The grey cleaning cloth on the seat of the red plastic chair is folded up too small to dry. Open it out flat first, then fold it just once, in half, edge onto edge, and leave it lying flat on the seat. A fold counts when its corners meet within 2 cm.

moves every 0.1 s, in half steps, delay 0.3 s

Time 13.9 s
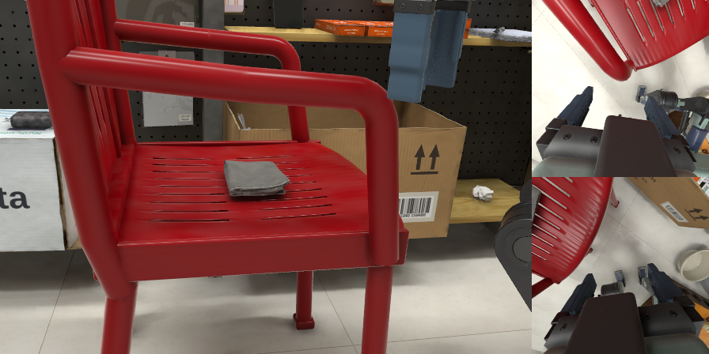C520 R564536447500600500557500582094e620429441 L539526373500600500557500582094e587414350

hold
L500498506500498500500
L500496519500494500500
L501490542500486500500
L502486569500476500500
L500482595500468500500
L496482615500460500500
L484492621500454500500
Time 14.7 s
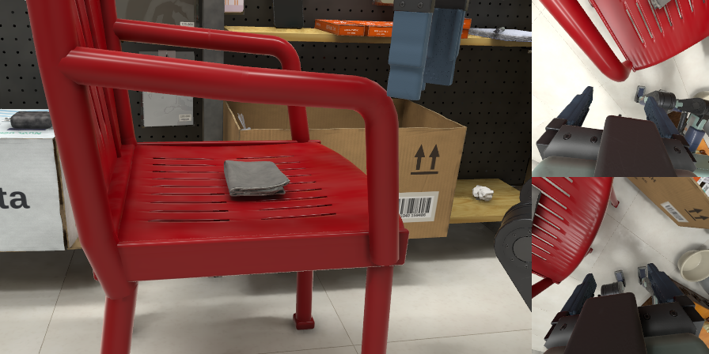C520 R564536447500600500557500582094e620429441 L539525375500600500555500584094e587414351

L468506618500450500500
L448528604500450500500
L429550589500450500500
L414568577501450502500
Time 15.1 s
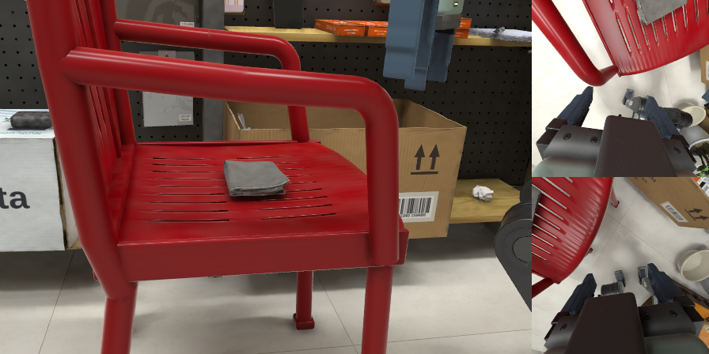C520 R564536447500600500557500582094e620429441 L539523390500600500539500592094e584416355

L404578568501450502500
L404580561501454502500
L410576553501456502500
L424564544501464502500
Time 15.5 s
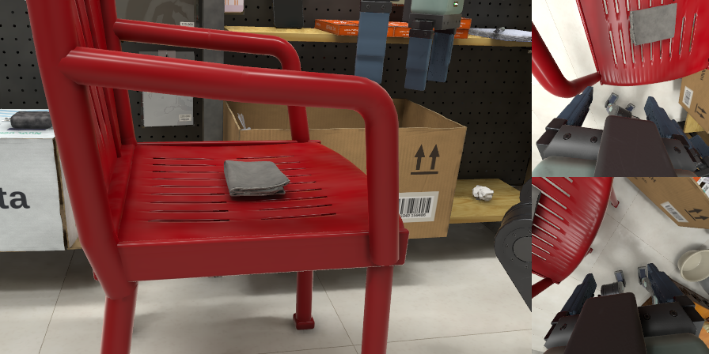C520 R564536447500600500557500582094e620429441 L530528405501600500514500599094e574424365

L441550532501472502500
L460532520501482502500
L478518509
hold
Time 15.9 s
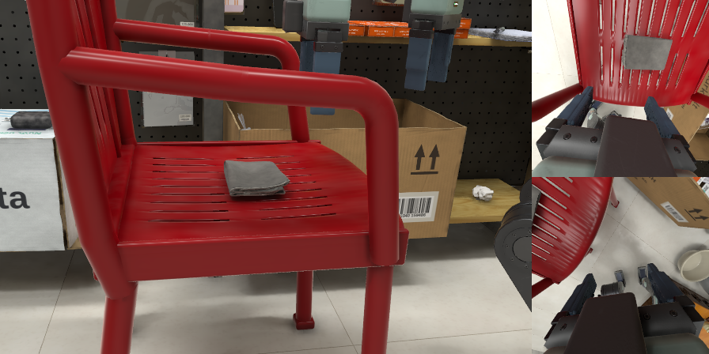C520 R564536448500600500557500582094e620429441 L517540414500600499491501600094e565438376

hold
L498502501
hold
L500500500500500500460
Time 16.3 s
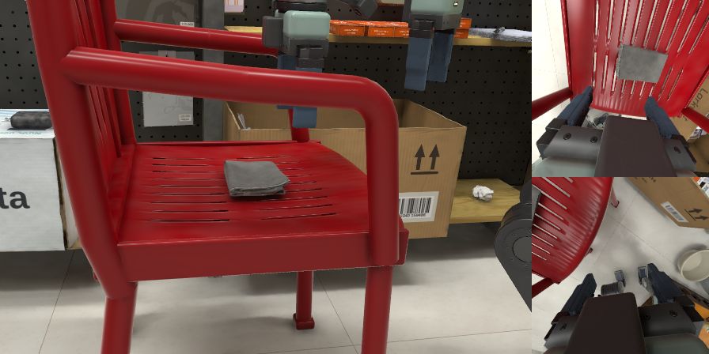C520 R564536448500600500557500582094e620429441 L512544416500600500483500599094e563444379

L496506501500500500460
L489516499500500500460
L477534499
L461554496500500500460
L450572496500500500470
L446588497
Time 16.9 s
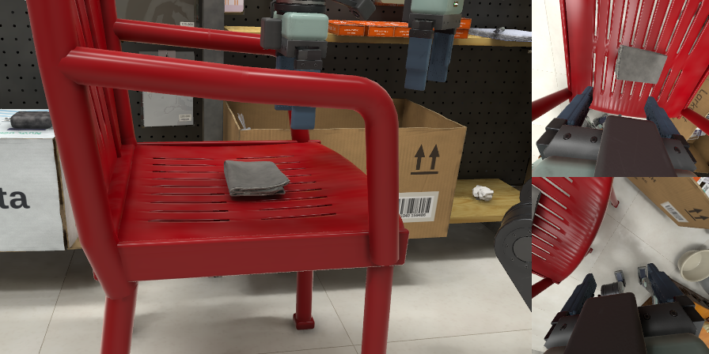C520 R564536447500600500557500582094e620429441 L511544416500600500483500599086e562445379

L454594496
L470592497
L484578497
L494560500
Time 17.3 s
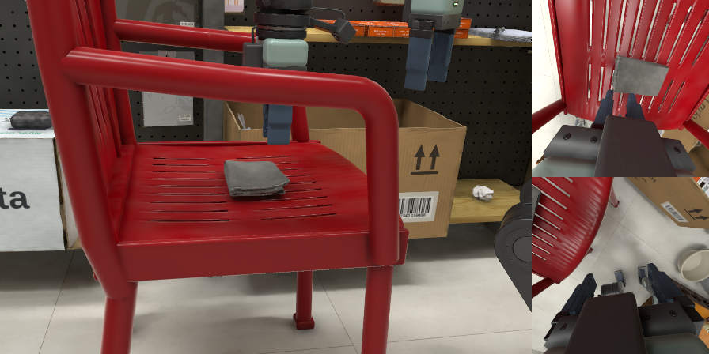C520 R564536448500600500557500582094e620429441 L505554416500600499483501599026e558455381

L498538501
L498522501
hold
hold
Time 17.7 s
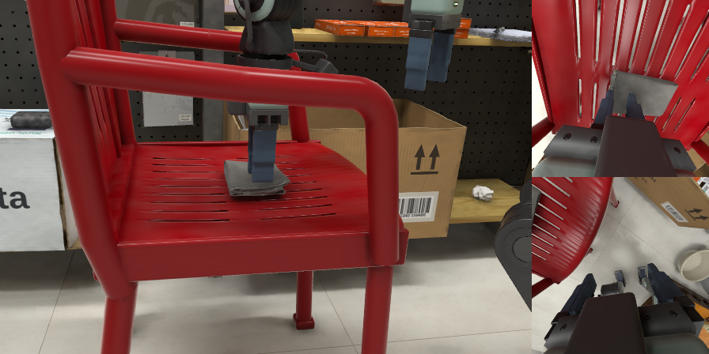C520 R564536447500600500557500582094e620429441 L501566416500600500483500599026e556467383

hold
L502504499500500500495
hold
L502502499500500500495
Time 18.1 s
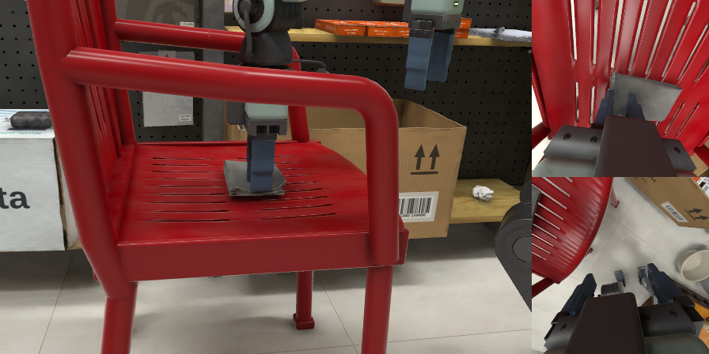C520 R564536447500600500557500582094e620429441 L501568416500600500483500598026e555469384

hold
L501502502502500499495
hold
L501502502500500500497
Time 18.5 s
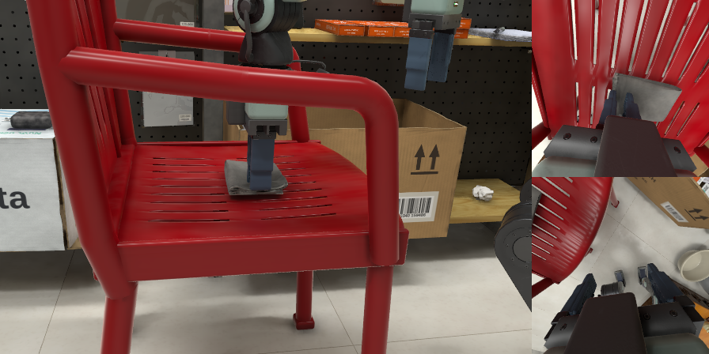C520 R564536447500600500557500582094e620429441 L501568415500600500483500598017e555469384

hold
L502502499500500500497
hold
L502504499499500498497
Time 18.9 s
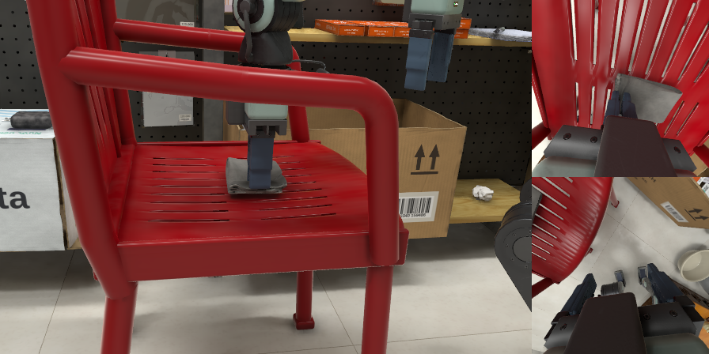C520 R564536447500600500557500582094e620429441 L501568416500600500483500598008e555469383

hold
hold
L502502499500500500505
hold
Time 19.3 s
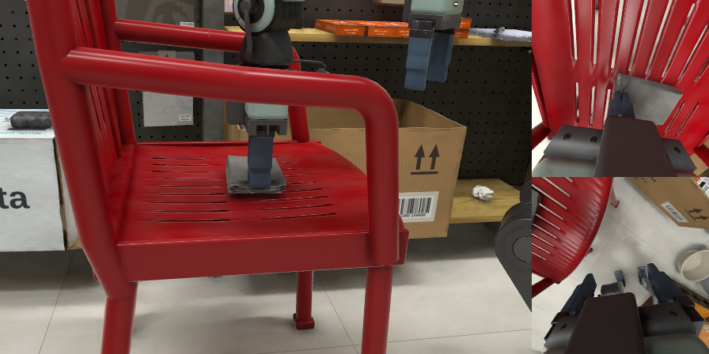C520 R564536447500600500557500582094e620429441 L501568416499600500483500598002e555469383

hold
hold
hold
hold
